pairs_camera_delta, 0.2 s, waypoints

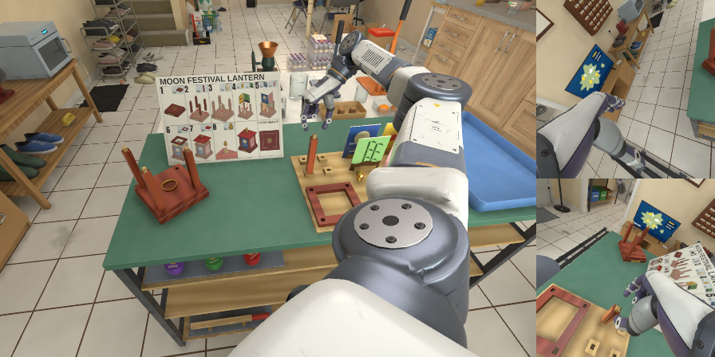R 139 -155 761, 3 85 53, -99 11 -11, 25, tips 15 19 124, 15 74 125, 6 44 75, -10 40 66, -21 39 60. L -472 116 381, 0 72 69, 81 40 -42, 96, tips 15 12 123, 21 -106 124, 4 -106 125, -13 -107 122, -28 -104 102. Base. Head -54 44. Camera 622, 0 -72 -69

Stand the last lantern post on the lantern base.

R: position x=+1 y=+11 z=+11 rotation rx=+0.5 ry=+0.0 rz=+0.0 grip=+1 thumb thumb_x=+0 thumb_y=+0 thumb_z=+0 middle middle_x=+0 middle_y=+0 middle_z=+0 ring ring_x=+0 ring_y=+0 ring_z=+0 little little_x=+0 little_y=+0 little_z=+0 | L: position x=+0 y=+0 z=+0 | base forward=+0 left=+0 turn_left=+0.0
